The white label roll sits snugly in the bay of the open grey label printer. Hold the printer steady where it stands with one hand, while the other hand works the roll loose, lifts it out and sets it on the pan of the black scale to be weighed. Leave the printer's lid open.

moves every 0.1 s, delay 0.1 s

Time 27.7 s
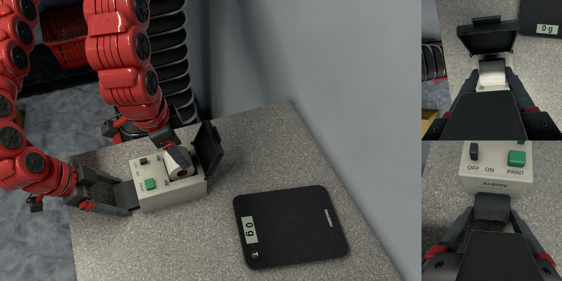C554 R454695352557580519532500405072e405622384 L488665364529595510532500405051e470582404

L508470484500513497500e501494496
Re500501499 L510483478499518496500e504507493
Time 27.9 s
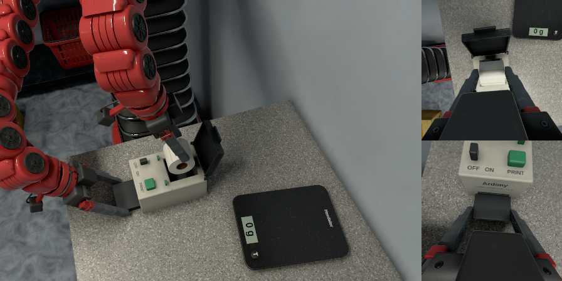C554 R454695352557580519532500405072e405622384 L488658361531595507524500403051e469579404

L510490475499520497500e507512493
L510494475499521497500
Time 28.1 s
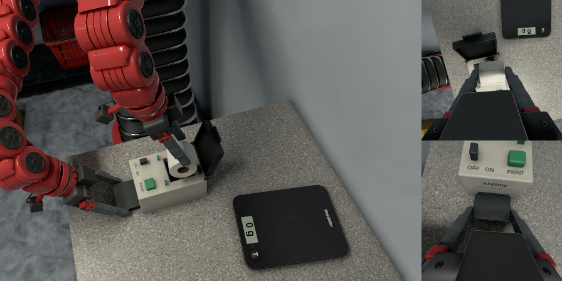C554 R454695352557580519532500405072e404622385 L490656355534594503512499401051e470580402

L512497475498521497500
L517500477498521497500e511508496
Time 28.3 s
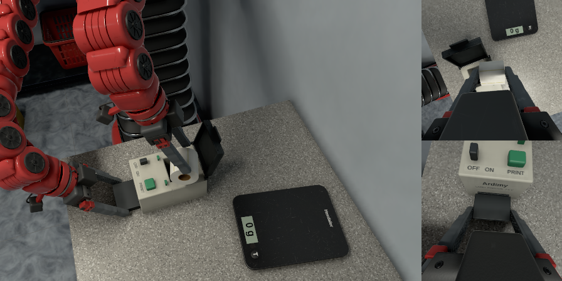C554 R454695352557580519532500405072e404622385 L492656350536593498498498400051e472583401

Re501499498 L523500479498522497500e509496498
Re501501498 L531502483498522497500e511494500
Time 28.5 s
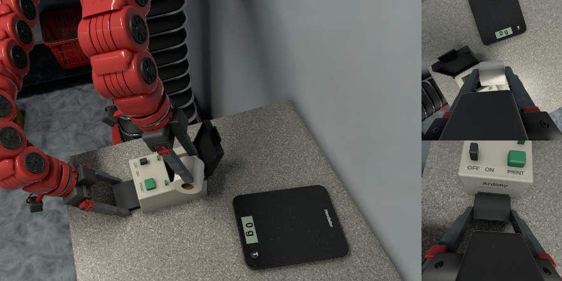C554 R454695352557580519532500405072e404622384 L496656346537592492484498401051e474583401

R500499502 L537506486498522497500e514498503
Re501501498 L542508488498521497500e517511505
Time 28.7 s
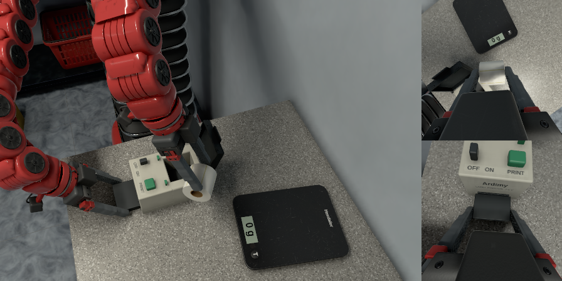C554 R454695352557580519532500405072e404622384 L502658342537592486470498405051e477582401

L546509489498521496500e520523507
R501499502 L549510489498521496500e525522506
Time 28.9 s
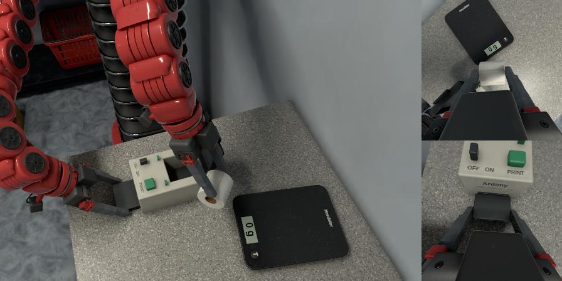C554 R454695352557580519532500405072e404622384 L511659340536591480457497410051e481585402

Re502502498 L549510490498522495500e531513504
L548510490498522496500e534509503
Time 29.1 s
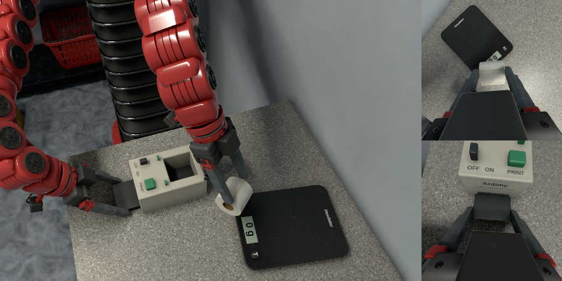C554 R454695352557580519532500405072e404622384 L520662337536590474445498417051e486587403

Re502502498 L548510490498521497500e539505501
R501499502500500500500e501500498 L547509490498521497500e544503499
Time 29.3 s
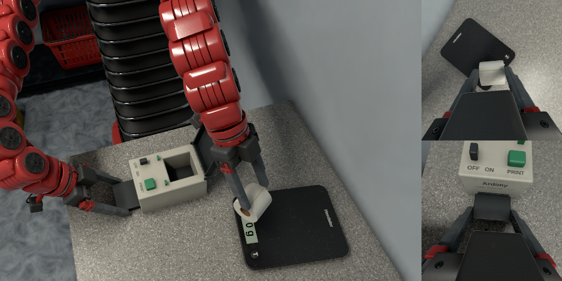C554 R454695352557580519532500405072e404623385 L528664335534589469434499425051e493589403

L546510490498520497500e545504498
L537516493498517498500e539511499
